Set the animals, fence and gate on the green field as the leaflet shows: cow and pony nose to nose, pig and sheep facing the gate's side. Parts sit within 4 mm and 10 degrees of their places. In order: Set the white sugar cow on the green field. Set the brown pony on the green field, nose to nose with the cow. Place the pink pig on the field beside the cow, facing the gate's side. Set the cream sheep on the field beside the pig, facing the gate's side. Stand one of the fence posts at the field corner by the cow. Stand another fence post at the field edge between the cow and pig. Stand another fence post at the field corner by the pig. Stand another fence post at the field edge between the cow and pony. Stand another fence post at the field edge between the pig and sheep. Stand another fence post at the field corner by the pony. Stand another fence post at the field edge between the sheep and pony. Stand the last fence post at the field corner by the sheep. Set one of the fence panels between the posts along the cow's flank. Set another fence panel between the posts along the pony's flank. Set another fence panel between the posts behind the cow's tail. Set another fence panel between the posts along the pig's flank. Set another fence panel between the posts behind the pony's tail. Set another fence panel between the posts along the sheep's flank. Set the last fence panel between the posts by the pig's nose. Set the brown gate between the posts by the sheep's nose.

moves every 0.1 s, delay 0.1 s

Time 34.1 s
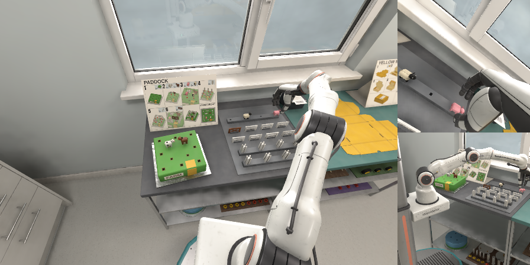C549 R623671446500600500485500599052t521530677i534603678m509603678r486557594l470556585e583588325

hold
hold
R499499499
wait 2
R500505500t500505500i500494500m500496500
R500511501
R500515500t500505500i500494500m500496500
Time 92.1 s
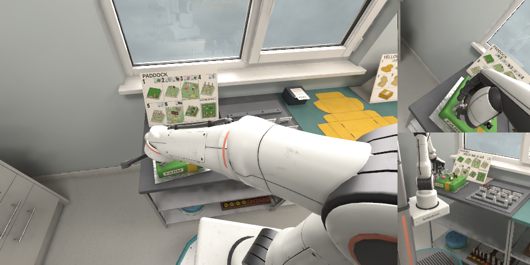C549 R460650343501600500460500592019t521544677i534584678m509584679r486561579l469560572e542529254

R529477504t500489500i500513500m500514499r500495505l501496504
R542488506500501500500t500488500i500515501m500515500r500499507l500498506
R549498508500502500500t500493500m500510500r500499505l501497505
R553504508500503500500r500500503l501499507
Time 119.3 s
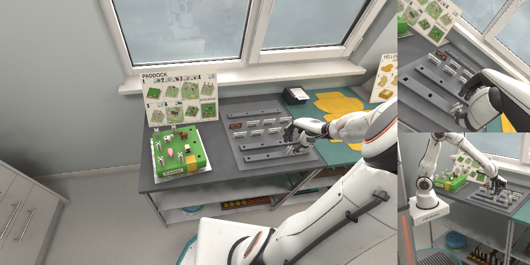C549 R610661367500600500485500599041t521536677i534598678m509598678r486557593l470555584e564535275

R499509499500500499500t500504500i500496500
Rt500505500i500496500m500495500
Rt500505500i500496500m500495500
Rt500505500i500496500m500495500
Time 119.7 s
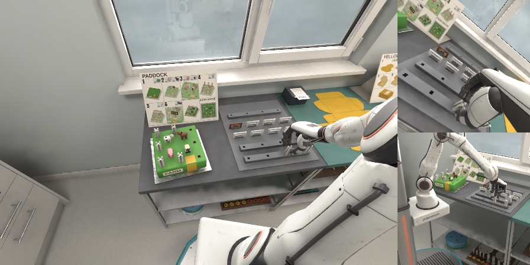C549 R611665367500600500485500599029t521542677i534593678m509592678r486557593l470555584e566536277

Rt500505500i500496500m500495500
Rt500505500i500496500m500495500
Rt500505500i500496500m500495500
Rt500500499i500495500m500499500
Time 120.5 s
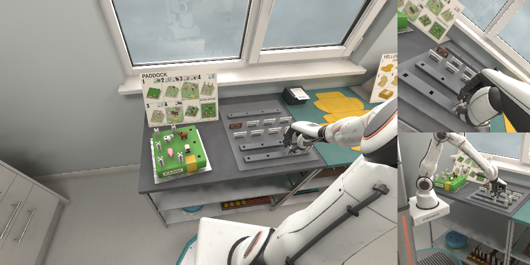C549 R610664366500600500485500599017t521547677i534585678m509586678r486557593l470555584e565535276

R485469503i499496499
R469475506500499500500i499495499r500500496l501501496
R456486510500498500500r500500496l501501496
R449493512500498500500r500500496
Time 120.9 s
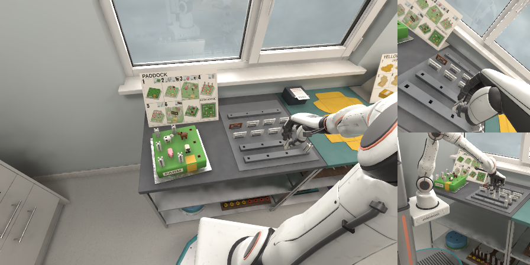C549 R601652369501600500484500599015t522550676i534586678m509586678r486557589l470556580e555532269

R449495511500497500500r500501496l500501497
R449496511501497501500r500501496l500501497
R448496511501496501500
R448495511501496501500r499501497l500501497
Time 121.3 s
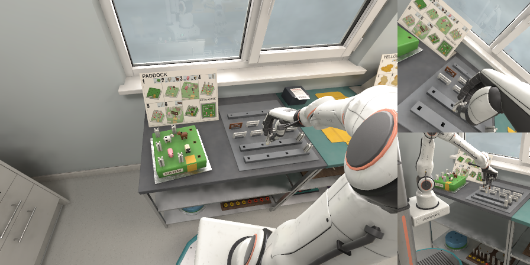C549 R581651374501600500481500598015t522550676i534586678m509586678r487557584l470557576e550531266

R449495511501496501500
R449495511501497501500r499502498l500501498
R449495511501497501500
R448495511501496501500m500494497r500502498l500501499
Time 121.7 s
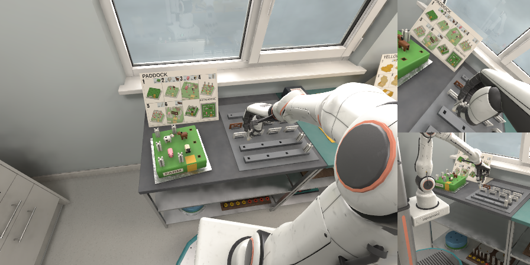C549 R558649379501600500476500597015t522550676i534586678m509586678r486558581l469558573e546530264

R448496512501496501500
R449496512501497501500
R449495511502497501500
R449495511502496501500
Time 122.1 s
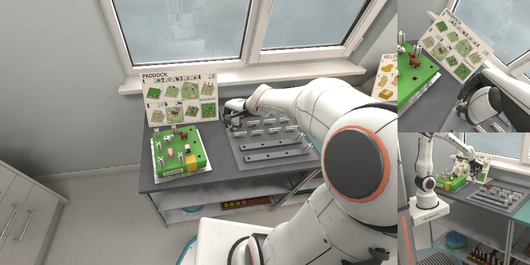C549 R533647385502600501470500595015t522550677i534586678m509585678r486560580l469559572e543530266

R449495511501496502500
R449495512501497502500
R448495511501497501500
R450496510501497501500
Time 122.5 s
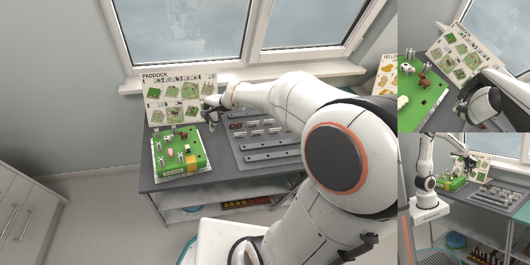C549 R513646389501600502466499594015t522550677i534586678m509585678r486560580l469559572e541531270

R453497510
R463500508
R475503505
R488503502
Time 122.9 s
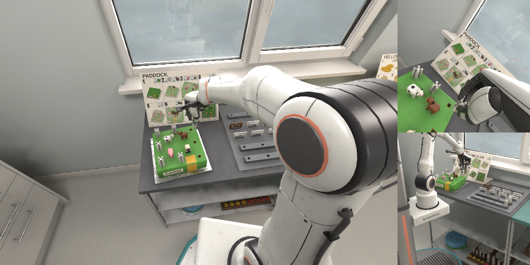C549 R493645394502600502463499593015t522550677i534586678m509585678r486560580l469559572e536533276

hold
Rt500508498m499495499r499501499
Rt499506499i499497499m499496499r499501500
hold
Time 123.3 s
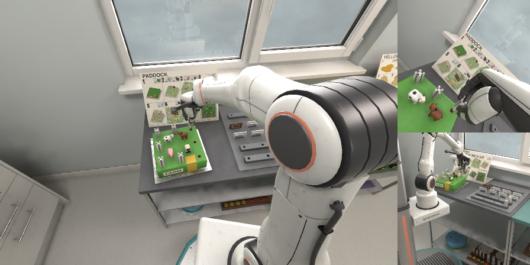C549 R490646394501600503464498593015t522550677i534586678m509585678r486560579l469559572e535533277

R501499499500499500500t500507498
Ri500497499
hold
hold
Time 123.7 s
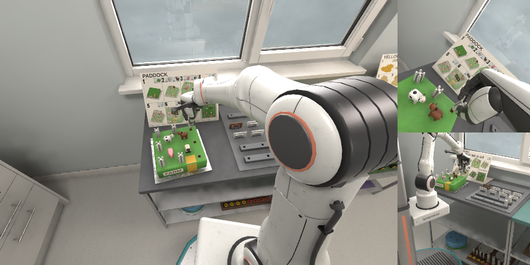C549 R490646394501600503463498593015t522549677i534586678m508585678r485561580l469559572e535533278

hold
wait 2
R503498499
hold
hold
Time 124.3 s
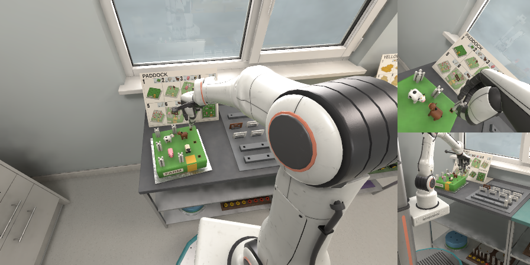C549 R490646394501600503463498593015t522549677i534586678m508585678r485561580l469559572e535533277

hold
R501500498500502501500
R502501498500503502500
R502503498
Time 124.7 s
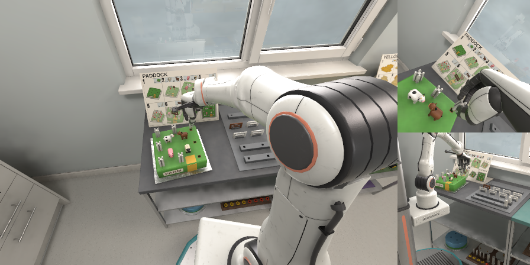C549 R491647394499600503465497594015t522549677i534586678m508585678r485561580l469559572e535533277

R502504498
R501505499
R501506499
R501508499
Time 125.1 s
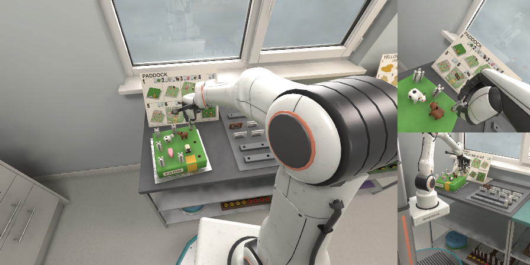C549 R491649394499600503465497594015t522549677i534586678m508585678r485561580l469559572e535534278

R501508499
R501506499
R501504499
hold
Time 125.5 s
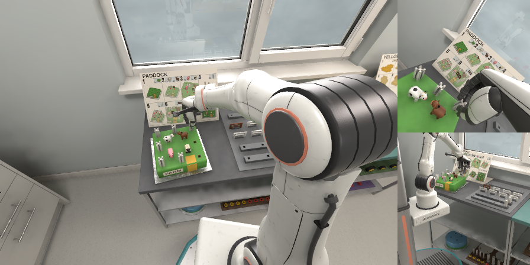C549 R491652394499600502465497594015t522549677i534586678m508585678r485561580l469559572e534534280

R501500499
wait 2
Rt500503499i500499500m500498499
R501498499t499500500i500499500m500499500
R501497499t500499500i500501500m500501500
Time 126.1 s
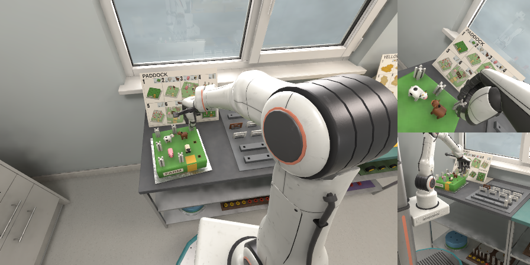C549 R491653394499600502465497594016t522549677i534586678m508585678r485561580l469559572e534534280

R501495499t500499500i500502500m500502500
R501487499t500498500i500503500m500503500
R503478499t500497500i500503500m500503500
R516474499t500491500i500508500m500508500r500499502l501498504
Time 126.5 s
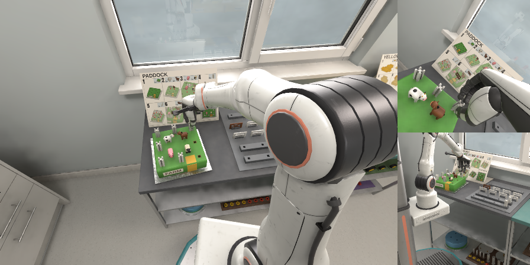C549 R491649394499600503465497594020t522547677i534588678m508588678r485561580l469559572e535534279

R531477498t500487500i500513500m500512500r500497509l500498504
R544487497499501500500t500488499m500511499r500499507l501497508
R551498496499502500500t500492500i500506500r500499504l500499505
R554504496499502500500r500500503l501500504
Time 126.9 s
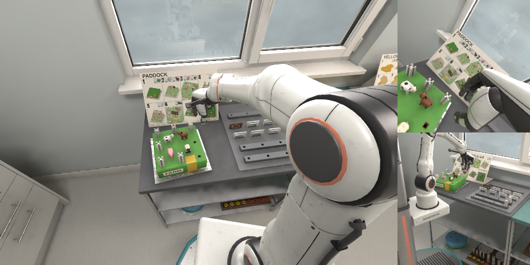C549 R508642393499600503466497594047t521533676i534601678m509601678r485559587l469556580e540531271

R555505497499502499500t500499500m500501500r500500503l501500502
R555506497499503499500r500500503l501500502
R555506497500503499500r500500503l500500502
R555505496500503499500l500500502
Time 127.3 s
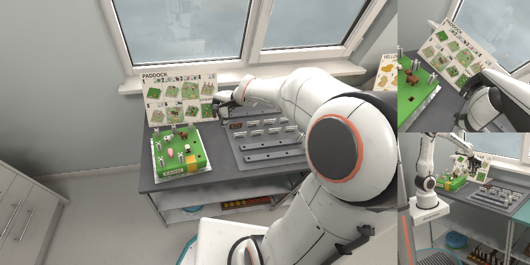C549 R532644392498600502470497595048t521532677i534601678m509601677r486558591l469556582e544531270

R555505496499503499500r500499502
R554506496499503499500r500499502l501499501
R554506497499503499500l501499501
R555506497499503499500
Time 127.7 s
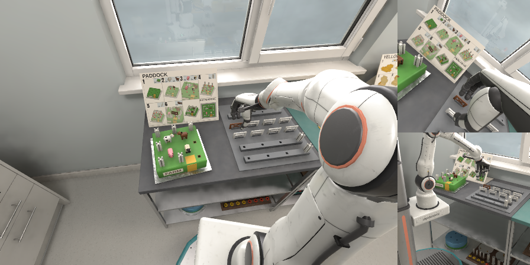C549 R553646391498600502474498596048t521532677i534601678m509601677r486557593l469556584e547531271

R553506497499503498500
R553506496499503498500
R554505496500503499500
R554505496500503499500
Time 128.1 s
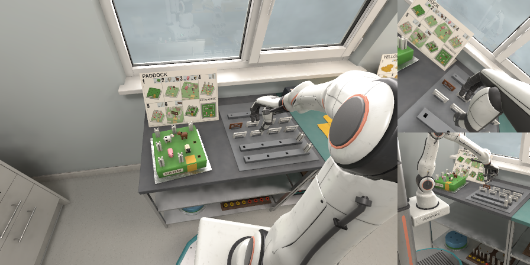C549 R579649390499600501478499598048t521532677i534601678m509601677r486557594l470555585e555534277

R554505497499503499500
R553505497499503499500
R553505497
R553505497500502499500
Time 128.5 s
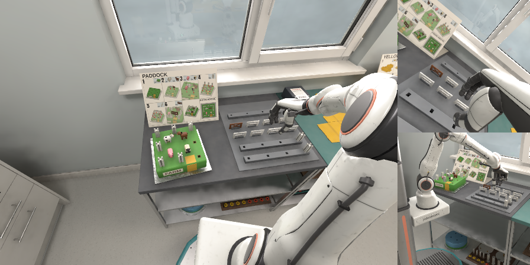C549 R600652389499600500481500598048t521532677i534601678m509601677r486557594l470555585e561536281

R553505496500503499500
R552506496
R548506497500502499500
R538507497
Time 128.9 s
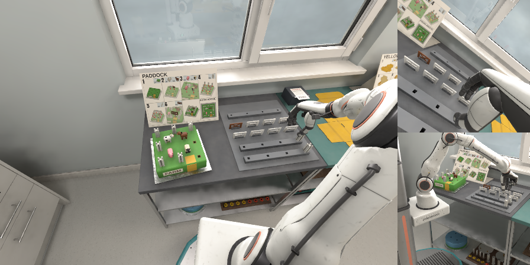C549 R626655388499600500485500599048t521532677i534601678m509601677r486557594l470555585e575543288

R525507498
R512505499
hold
hold
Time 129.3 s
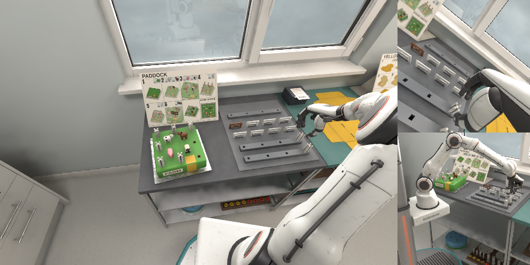C549 R633657387499600500485500599048t521532677i534601678m509601677r486557594l470555585e579546289

R498498499
hold
hold
R498499499
hold
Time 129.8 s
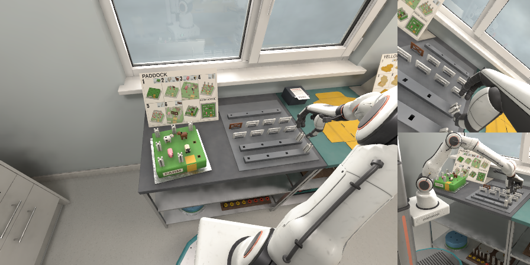C549 R633657387500600500485500599048t521532677i534601678m509601677r486557594l470555585e578546289

R498498499
hold
hold
hold
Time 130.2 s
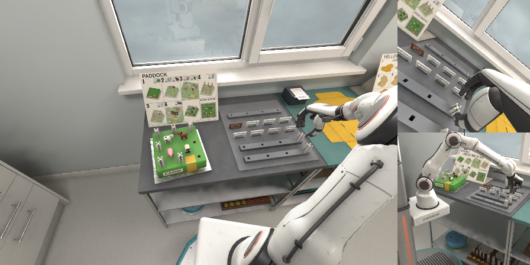C549 R632657387500600500485500599048t521532677i534601678m509601677r486557594l470555585e578546289

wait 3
R500508500t500505500i500495500m500496500
R500517501500499500500
R500520501i500495500m500496500
R500517500t500504500i500495500m500496500
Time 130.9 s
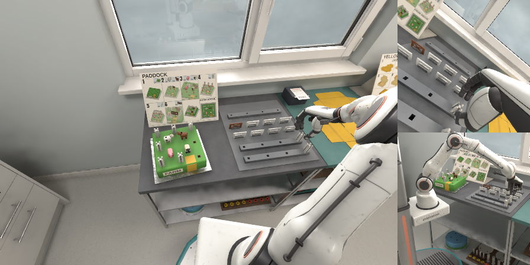C549 R632662388500600500484500599040t522536677i534597678m509598677r486557594l470555585e580547291

R499509499i500495500m500496500
R499503498t500504500i500495500m500496500
Rt500504500i500495500m500496500
Rt500504500i500495500m500496500
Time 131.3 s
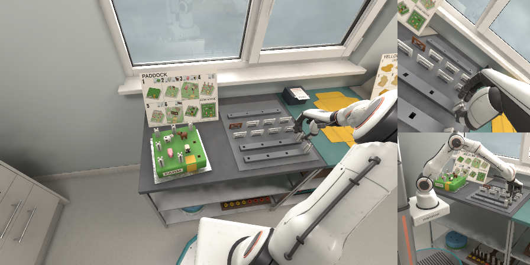C549 R632666388500600500484500599030t522541677i534590678m508593677r486557594l470555585e581549292

Rt500504500i500495500m500496500
Rt499504500i500495500m500496500
Rt499504500i500495500m500496500
Rt500504500i500495500m500496500
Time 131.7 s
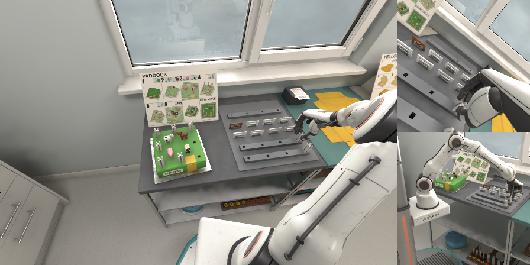C549 R632666388500600500484500599019t521545677i534584678m508587678r486557594l470555585e581549292

R500497499t500501500i500494500m500496500
R500490499t500499500i499500500m500496501
R498482499m500496500
R492473498m500495500
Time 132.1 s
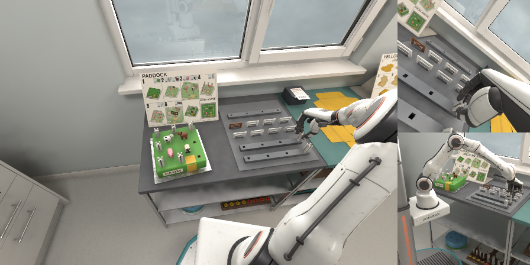C549 R632663388500600500484500599018t521544677i534582679m508584678r486557594l470555585e581548291

R483469498t501506499i500495499m500499499
R467475496t501510498i500493499m500499499r500500497l501501497
R453486495500499500500t501514497i499492498m500498498r500500496l501501496
R446493494500498500500t501512497m500496498r500500496
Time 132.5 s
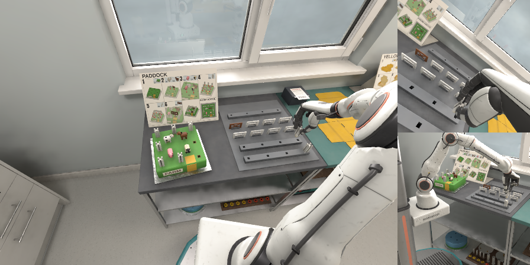C549 R622653387500600500484500599015t521546677i534582679m509583678r486557592l470556583e573542286

R447495494500497500500t501512497i498492498m500495498r500500496l501501496
R447496494r500500496
R447496494500497501500r500501496l501501497
R447496494500497501500r500501496l500501497
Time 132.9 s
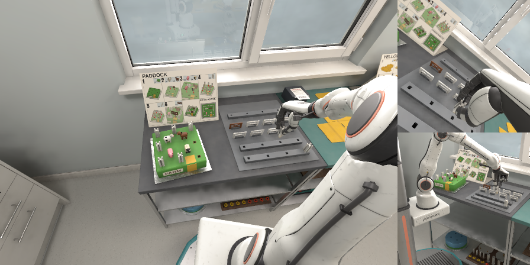C549 R596651384501600501481499598014t521546677i534581679m509582678r486557586l470557578e559534277

R447496493500497501500
R447496493500497501500r500501496l500501497
R447495494500497501500
R447496494500497501500r500501497l500501497
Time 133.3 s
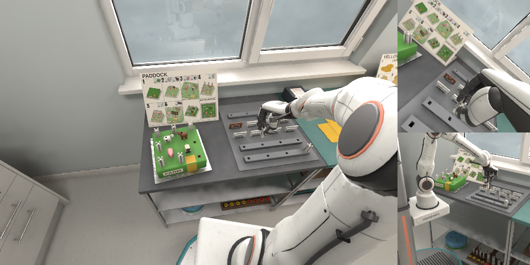C549 R572649382501600501476499597014t521546677i534581679m509582678r486558582l470558574e550531269

R447496494500497501500r499502498
R447496494500497501500
R447495494501497501500
R448495494501497501500t502512497i499492497r500502499
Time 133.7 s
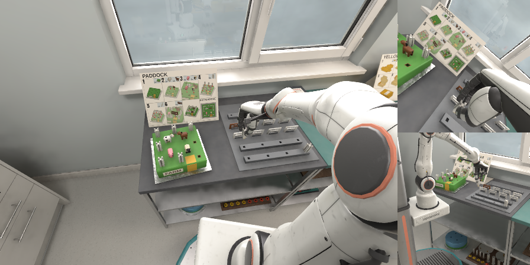C549 R549648379501600502473499596014t521546677i534581679m509582678r486560580l469559572e545530261

R448496494500497501500
R447496494500497502500
R446495494501497502500
R447495494501497501500
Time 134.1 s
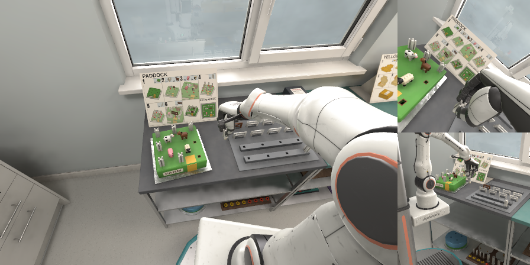C549 R528646377501600502469498595014t521546677i535581679m509582678r486561580l469559572e543529258

R447496494500497501500
R448496494
R451497494500498502500
R461500496
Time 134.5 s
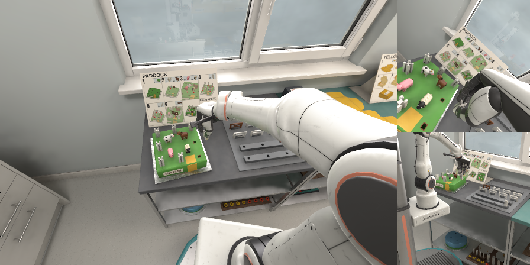C549 R503645374501600502465498594014t521546677i535580679m509582678r486561580l469559572e542529257

R474503497
R487503498
R496500499
R500499499t502510498i498493498m500497499
